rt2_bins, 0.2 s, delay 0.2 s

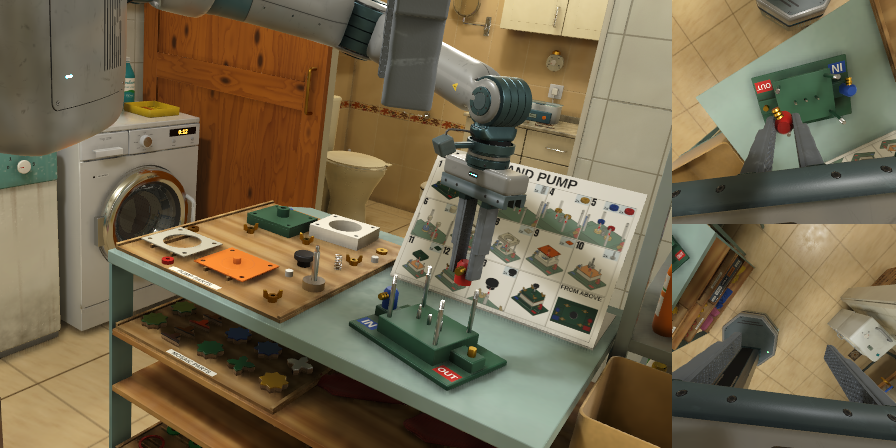R 436 -290 496, 0 0 -100, 0 -100 0, 128. L 611 250 166, -1 0 -100, -60 80 1, 25. Camera 411 -687 530, -1 95 -32, 99 5 11

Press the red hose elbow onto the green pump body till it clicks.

0 128 128 128 128 128 128 0 132 123 105 129 128 121 254
